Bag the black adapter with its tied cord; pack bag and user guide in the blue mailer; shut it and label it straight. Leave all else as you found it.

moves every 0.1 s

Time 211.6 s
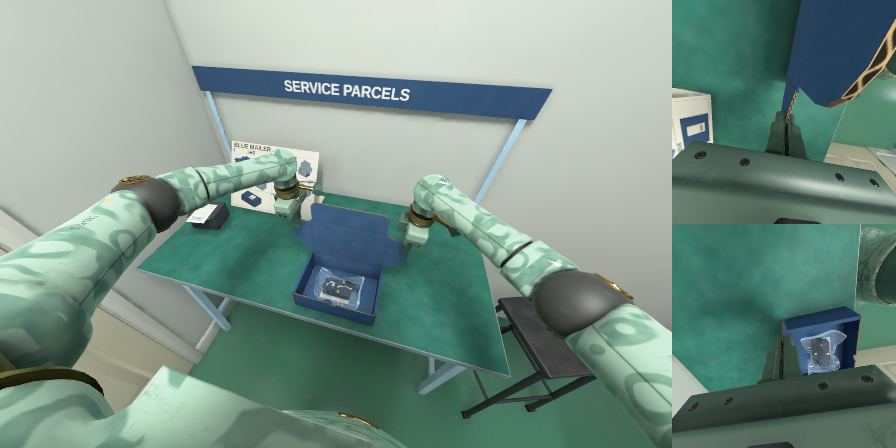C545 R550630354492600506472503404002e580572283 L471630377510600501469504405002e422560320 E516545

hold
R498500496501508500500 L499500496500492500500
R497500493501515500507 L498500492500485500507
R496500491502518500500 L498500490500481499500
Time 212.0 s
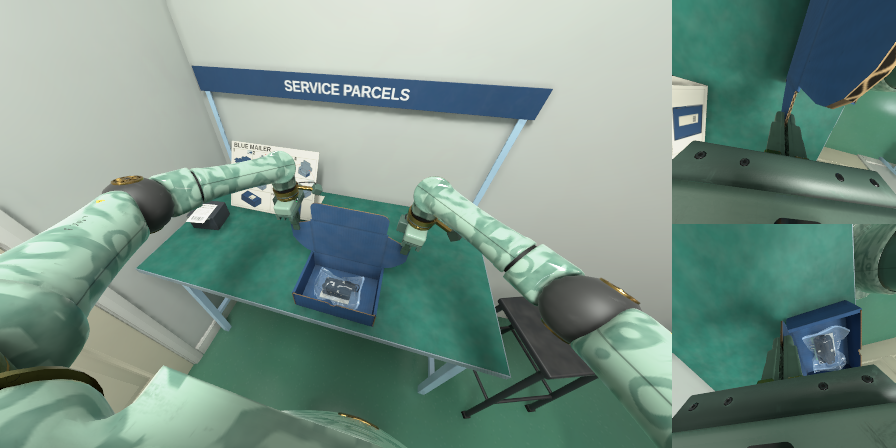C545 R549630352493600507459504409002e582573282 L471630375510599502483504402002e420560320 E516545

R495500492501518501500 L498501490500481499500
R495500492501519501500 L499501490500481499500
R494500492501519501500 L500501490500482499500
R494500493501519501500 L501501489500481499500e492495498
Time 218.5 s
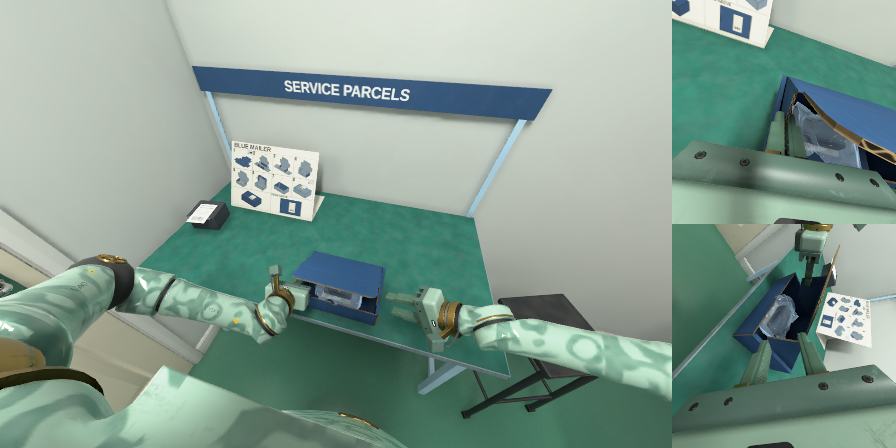C545 R534636316428552546465416541038e621568253 L476652344524551582597494476002e402584298 E516545

R496492501494496518500
R496493501494497517500e492491516
R496493500493497517500
R496492499493497518500
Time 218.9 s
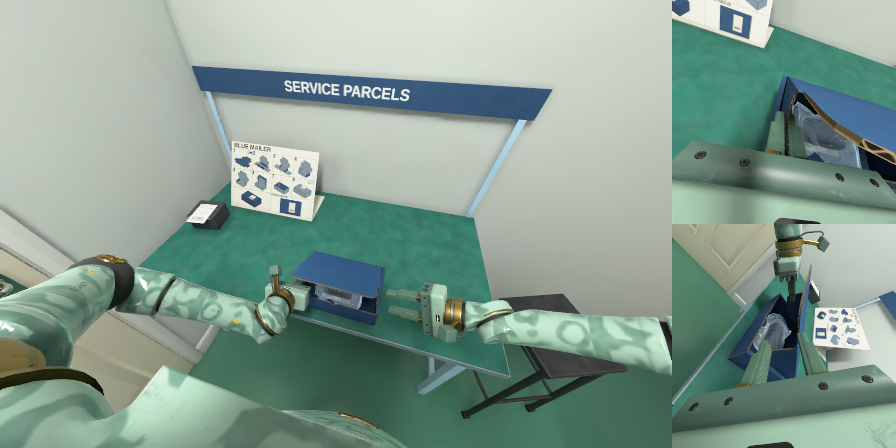C545 R533633316415536538485413547038e618563261 L476652344524551582597494476002e402584298 E516545

R496492500493497518500
R496492500493497518500
R496492501493497517500e492515502
R496491501494497517500
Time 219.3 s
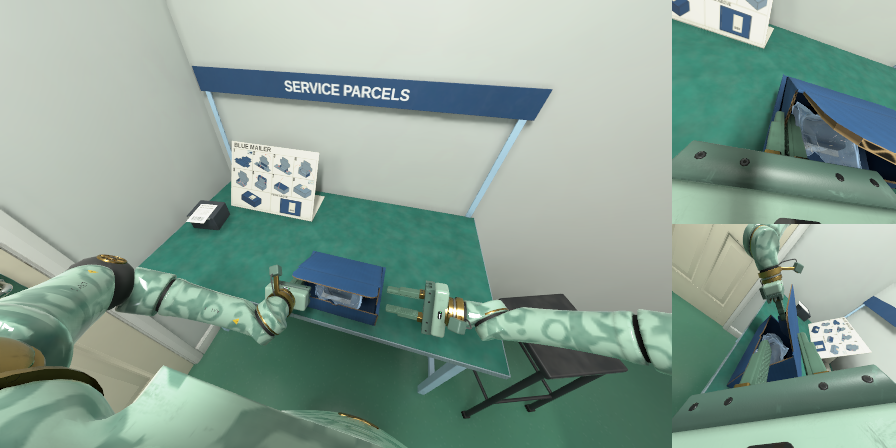C545 R531630317407516532505417556038e614567264 L476652344524551582597494476002e402584298 E516545

R497492500494497518500
R498494500495498514500
R499497500497499507500
R500498500
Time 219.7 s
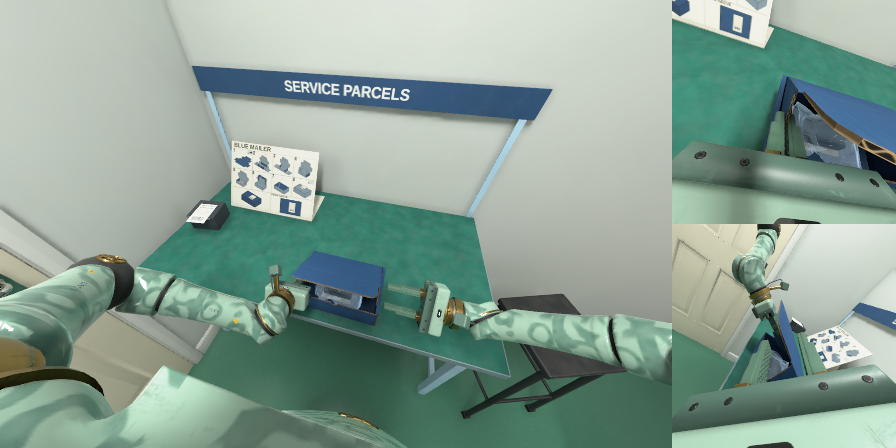C545 R530628317404501528518423562038e611572264 L476652344524551582597494476002e402584298 E516545

hold
hold
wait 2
R498499500
hold
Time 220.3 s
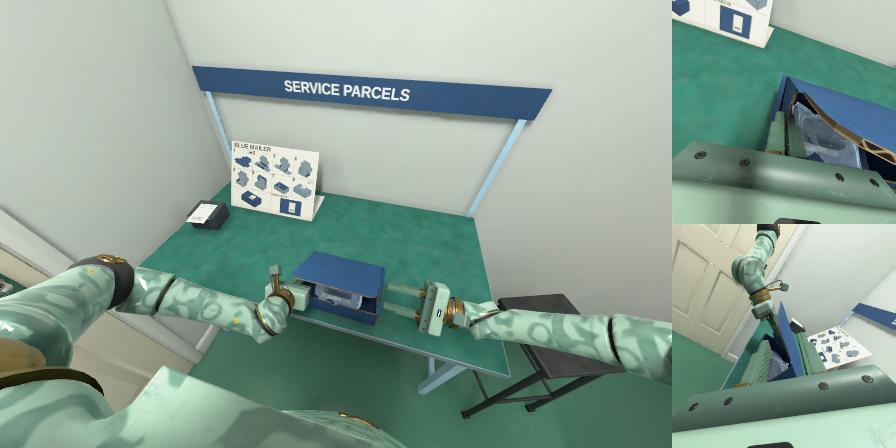C545 R530627317404500528518424562038e611572264 L476652344524551582597494476002e402584298 E516545

hold
hold
R484501507501501500500 L500501501500499500490
R470501512501501500481
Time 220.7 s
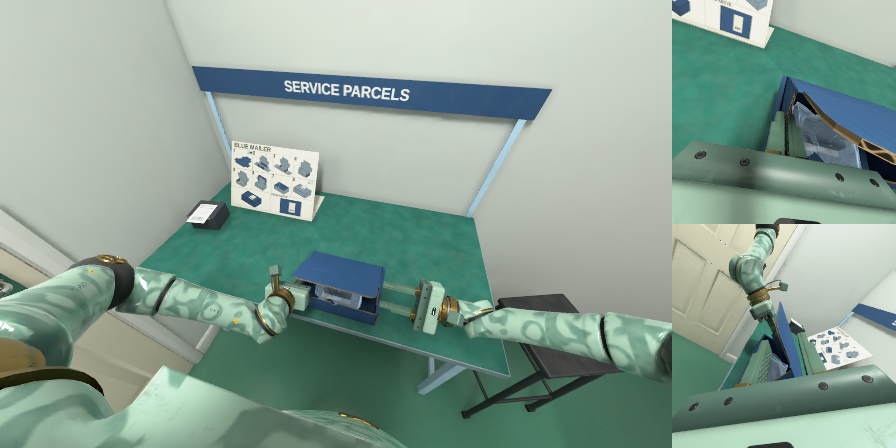C545 R525627319404500528519423561038e609572265 L476652344524551583597494476002e402584298 E516545

R476501509
R492500503
hold
hold
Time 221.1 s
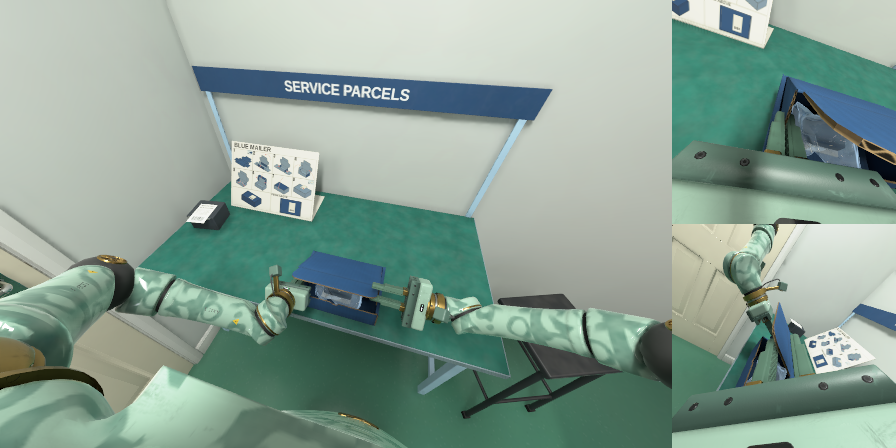C545 R522628320404500529519423561019e606574267 L476652344524551583597493476001e402584298 E516545

R500500501
R500500501500500500481
R500500500
L500500500499500501516
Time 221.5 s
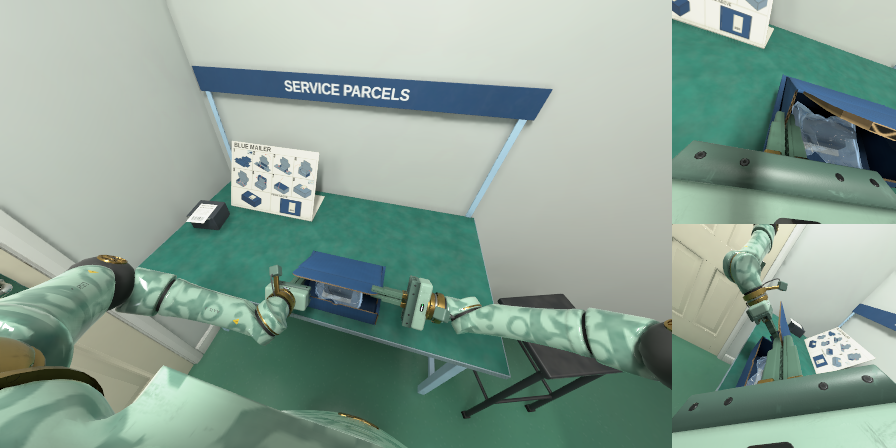C545 R522628320404500529519423561002e606574267 L476652344524551582597494476007e402584298 E516545

hold
L500500501500499500500
hold
L499497498500500500500
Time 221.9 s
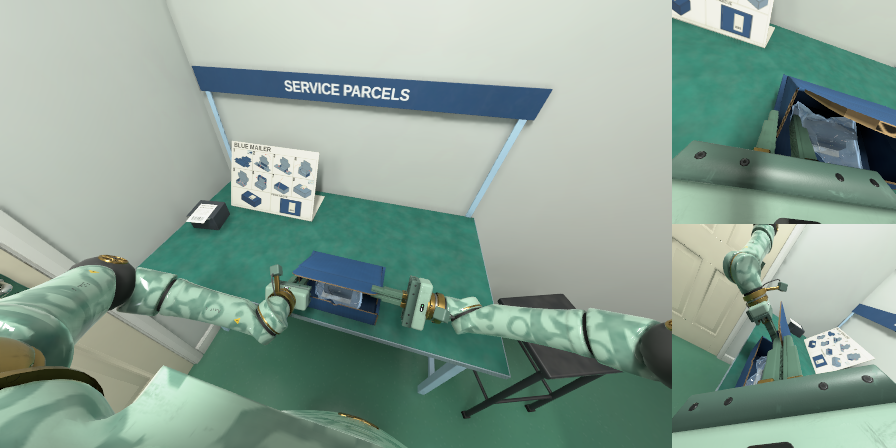C545 R522627320404500529519423561002e606574267 L476653344523552582597494476017e402584298 E516545

L494487487500503502500
L489477478501507504492e479483496
L483480485502511506500e476475497
L479488499503514508491
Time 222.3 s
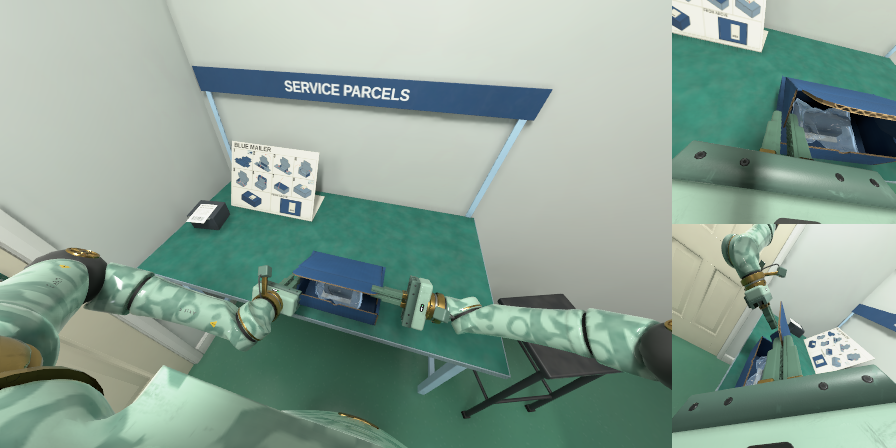C545 R522628320404500529519423561002e606574267 L471645338530552580594501465003e395578297 E516545

L478493506503515510500
L479495507503515510495
L483496509503516510500
L489497511502516510500
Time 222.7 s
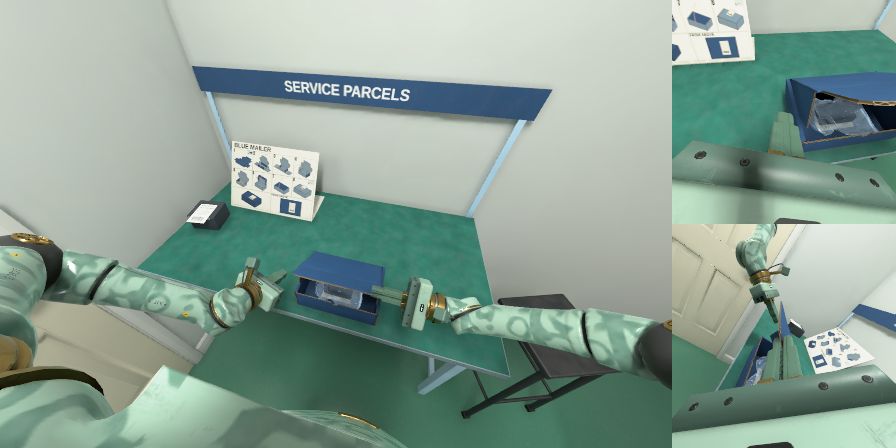C545 R522628320404500529519423561002e606574267 L463644342540553575582516445000e387568295 E516545

L496498512502515509500
L500499514503515509500
L503500515503515510500e503487510
L504501515502515510500
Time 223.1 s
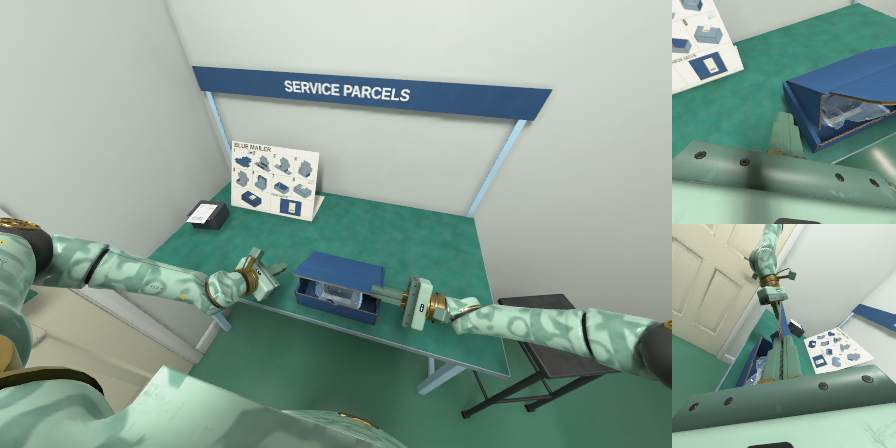C545 R522628320404500529519423561002e606574267 L463643347547556568567528431000e386562297 E516545

L506501515502515510500
L506501515503516510500
L505501515503516510500
L505501515502515510500
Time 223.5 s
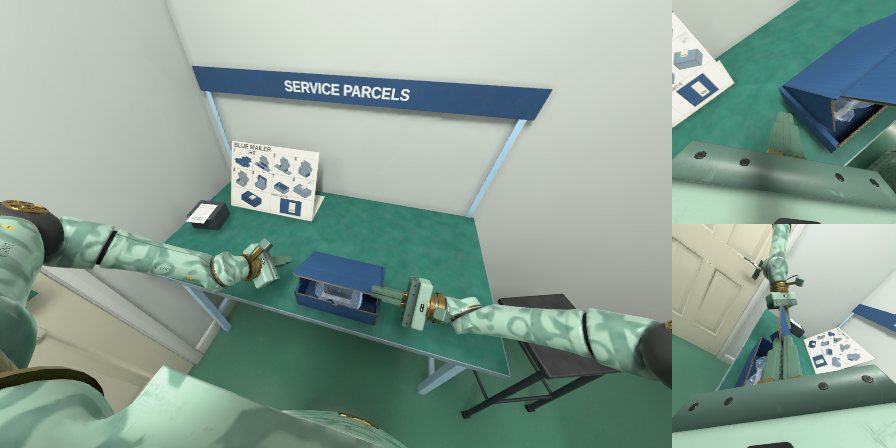C545 R522627320404500529519423561002e606574267 L465644354554561558541541418000e389558302 E516545

L505501514502515510500
L505501515503515510500
L505501515503515509500
L505501515503515509500
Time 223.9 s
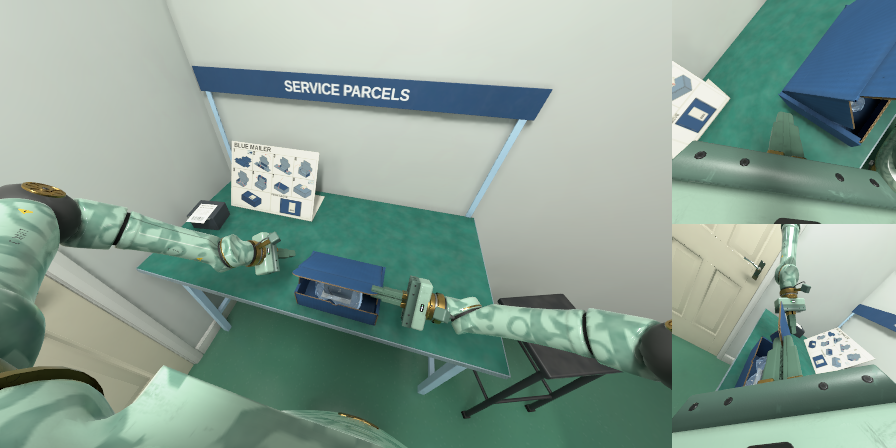C545 R522627320404500529519423561002e606574267 L468645360557567548516548414000e394554307 E516545

L505502515503515510500
L508504515503515510500
L517509516502515510500
L524515516502515510500
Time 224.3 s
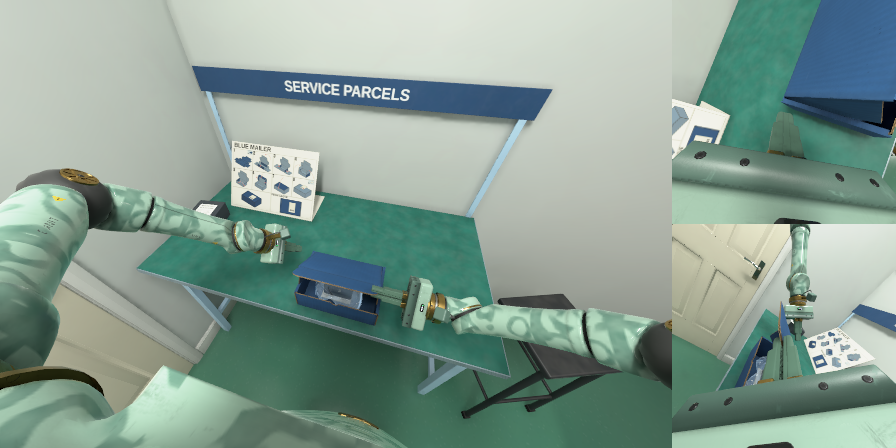C545 R522627320404500529519423561002e606574267 L473648367557573538489552415000e402553313 E516545

L527520515502512508500
L524522511502509506500
L514522505
L504518502501501501500
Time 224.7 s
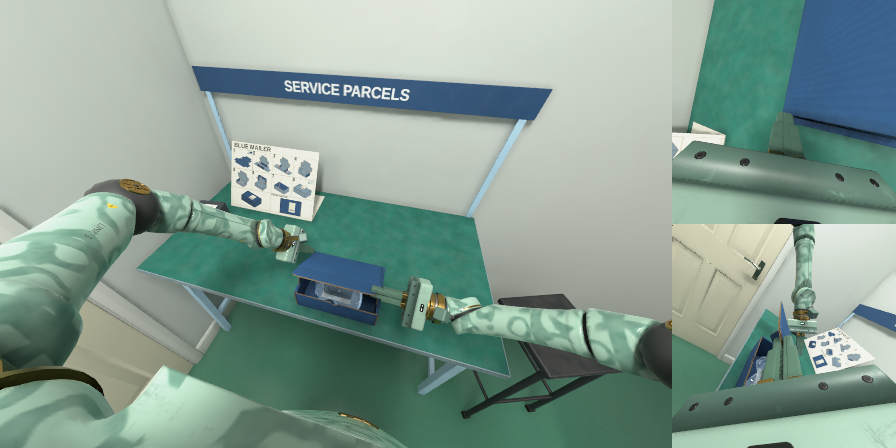C545 R522628320404500529519423561002e606574267 L481656371556576533476553419000e415560318 E516545

L499511499500500501500
L499510498
hold
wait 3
R501500502 L499509499
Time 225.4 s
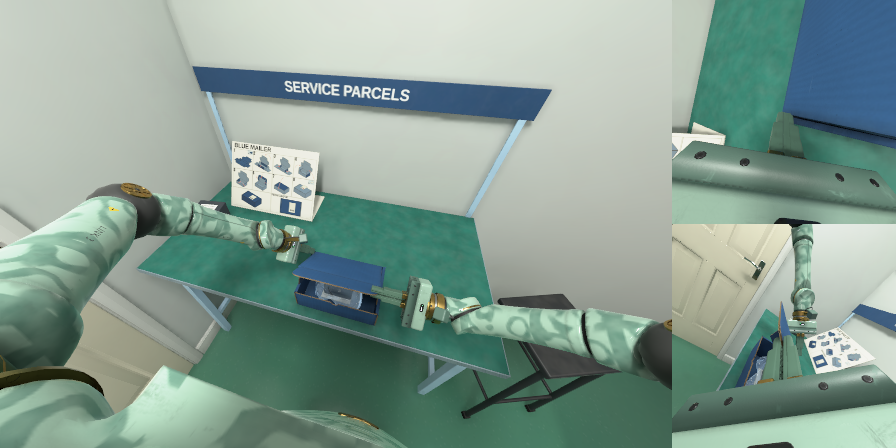C545 R522628320404500529519423561002e606574268 L481656371556576534476553419000e415562318 E516545

hold
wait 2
L499508499
R500502501501500500500 L499506499
R499509497506500498500
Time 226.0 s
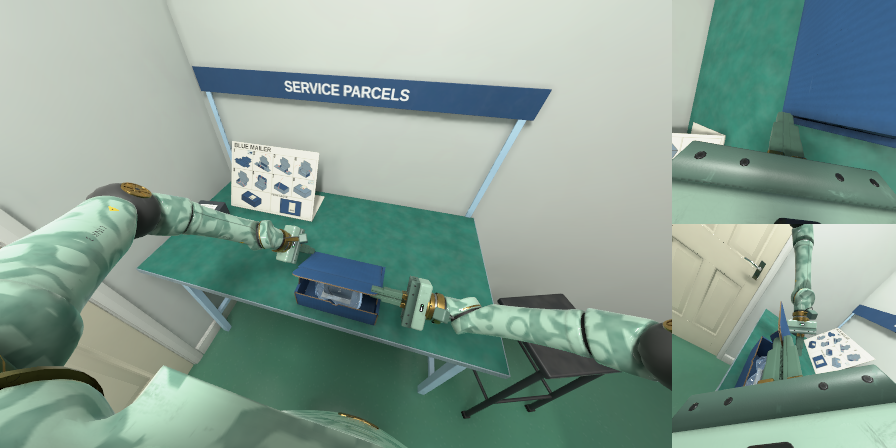C545 R522628320404499529518422560002e606574268 L481656371556576533476553419000e415561318 E516545

R498518492512500496500
R496523490514501495500
R496524490515501495500
R496523492515501494500
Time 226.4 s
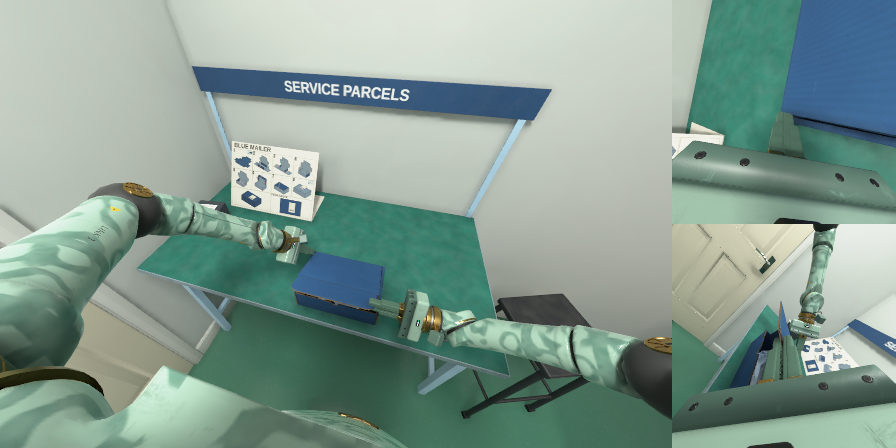C545 R521637315404499528513410542002e604581265 L481657371555577533475553419000e415561318 E516545

R496523493515501494500 L500503500500500500500
R497523494515501494500
R497524495515501495500
R497524495515501495500
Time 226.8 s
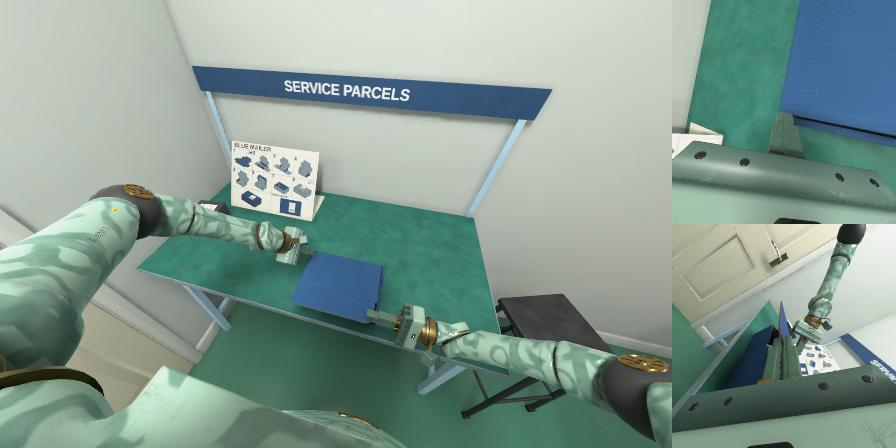C545 R520645313404499528508403523002e600589261 L481658371555576533475553419000e415562318 E516545

R497520496515501494500
R499506500516501494500
R501491504517501494500
R502484508518500494500
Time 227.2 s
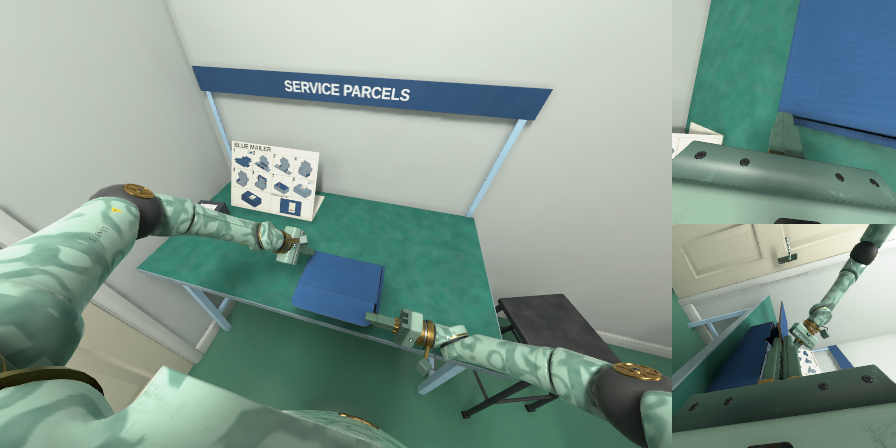C545 R519648312404500529500400500002e598591259 L481658371555576533475553419000e415562318 E516545

R503484510519500494500
R503485511520501494500
R503486512520501494500
R503491511520501495500
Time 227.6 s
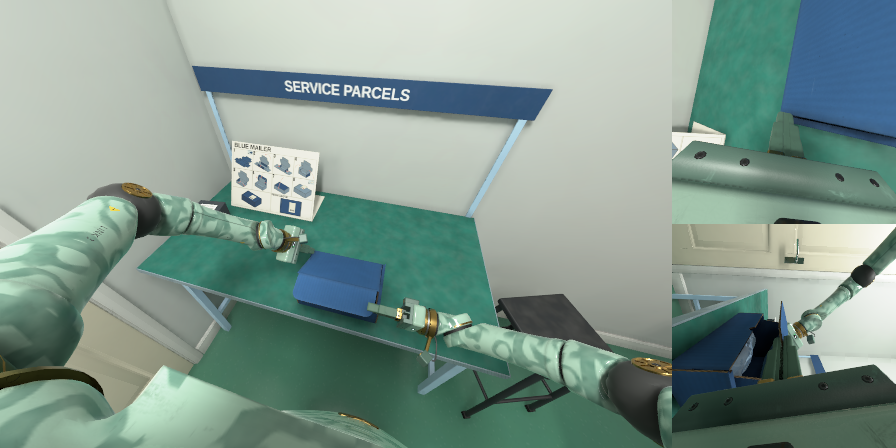C545 R521641317404501528491405471002e601588260 L481656371556576534476554419000e415562318 E516545

R503497509520502495500
R502502507519502495500
R502502507519502495500
R502503507519502495500
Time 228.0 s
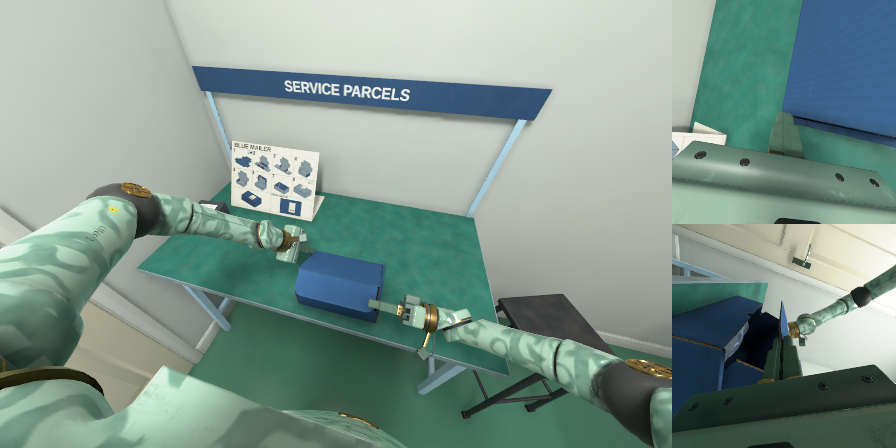C545 R522642320404501528484417447002e600590260 L481656372556576534476554419000e415561318 E516545

R502503506519502495500
R502503507519502495500
R502503507519502495500
R502504506519502494500
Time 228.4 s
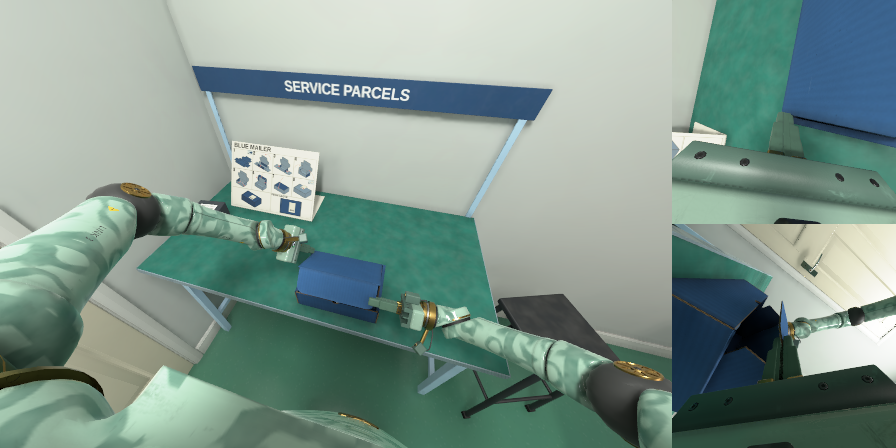C545 R522643322404500528479435427002e597592260 L481656371556576534476554419000e415561318 E516545

R502504506519501495500
R502504506519501494500
R501504505516501494500
R499502501504500498500
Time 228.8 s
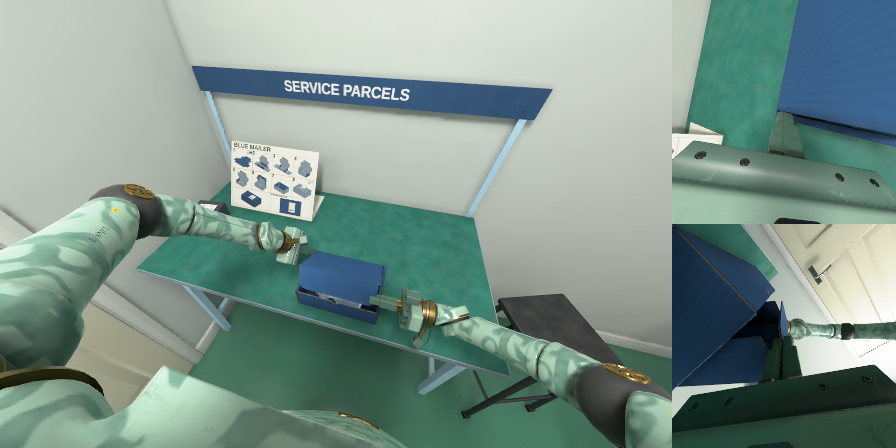C545 R523645324404499529474456414002e594594260 L481658370555576533476553419000e415562317 E516545

R498499497492500502500
R498496496485500503500
R498495495483500504500e509492502
R498496495483500504500
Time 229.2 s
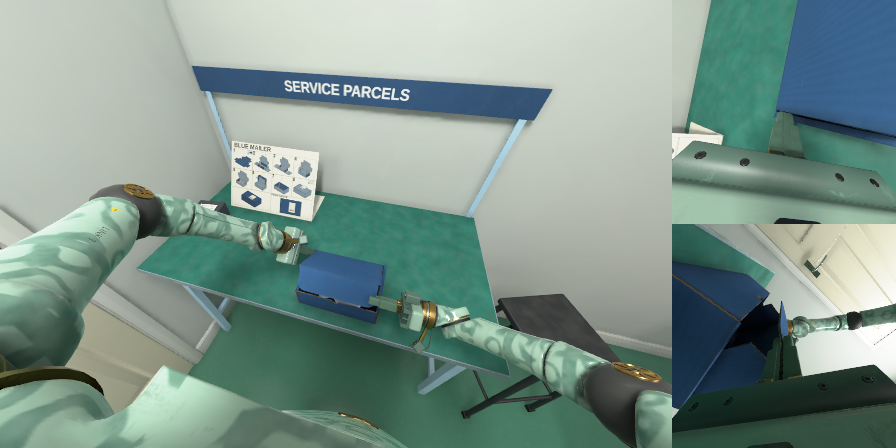C545 R522643322404500529477437426002e596593260 L481658371555576533475553419000e415562317 E516545

R498496495484500504500
R498496495484500504500
R498496495484500504500
R499496495484499504500
